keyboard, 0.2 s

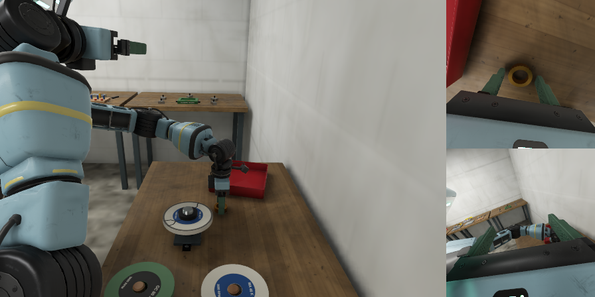R -217 18 583, 20 7 98, 97 8 -21, 110. L 7 551 838, 0 100 0, 9 0 -100, 64. Camera 572, 1 37 93, 100 -3 0

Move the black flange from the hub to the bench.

L> d1 r29 e1 l1
